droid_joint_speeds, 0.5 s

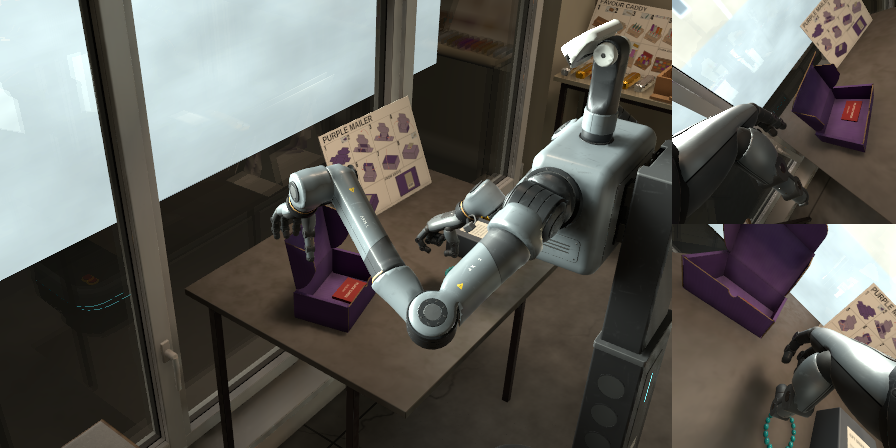R joints 37 53 -83 130 4 -76 89, 419 -54 111, 1 0 -100, 99 13 1, 19, tips 17 23 108, 26 72 109, 6 44 75, -13 40 67. L joints 10 60 9 116 72 -83 -3, 534 369 320, -2 1 -100, -88 47 2, 93, tips 16 8 123, 29 -102 125, 6 -101 125, -17 -101 121. Torso joints 751. Camera -403 1477 1263, 51 -68 -53, -80 -60 0

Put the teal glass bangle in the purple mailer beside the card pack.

[-0.38, 0.51, -0.09, 0.15, -0.45, 0.31, 0.21, 0.84, 0.000, -0.002, -0.002, -0.001, 0.000, 0.000, 0.000, 0.000, 0.000, 0.000, 0.000, -0.002, 0.00, 0.00, 0.00, 0.00, 0.00, 0.00, 0.00, 0.03, 0.000, 0.000, 0.000, 0.000, 0.000, 0.000, 0.000, 0.000, 0.000, 0.000, 0.000, 0.000, 0.000]
